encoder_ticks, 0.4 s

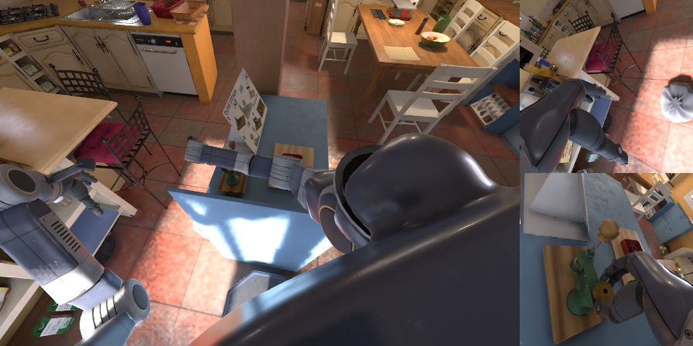R joints 14 49 -64 53 9 -99 116, 564 -216 994, 0 0 -100, 12 -99 0, 29, tips 15 25 124, 23 69 125, 6 68 125, -10 43 56, -22 42 51. L joints 0 37 -1 102 0 -101 1, 545 189 1209, 0 0 -100, -100 0 0, 96, tips 15 12 123, 21 -106 124, 4 -106 125, -13 -107 122, -28 -104 102. Torso joints 813. Base. Head -36 56. Camera 92 -43 1662, 46 -33 -83, -58 -81 0
2202,2600,1319,2653,2155,923,3368,29,15,25,124,23,69,125,6,68,125,-10,43,56,-22,42,51,2048,2466,2037,3203,2048,897,2059,96,15,12,123,21,-106,124,4,-106,125,-13,-107,122,-28,-104,102,813,0,0,2048,1644,2681

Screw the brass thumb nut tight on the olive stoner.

2317,2569,1218,2785,2129,1009,3206,34,14,22,124,24,72,125,6,71,125,-11,43,56,-21,41,51,2047,2464,2036,3204,2047,898,2060,96,15,12,123,21,-106,124,4,-106,125,-13,-107,122,-28,-104,102,814,0,0,2048,1645,2680
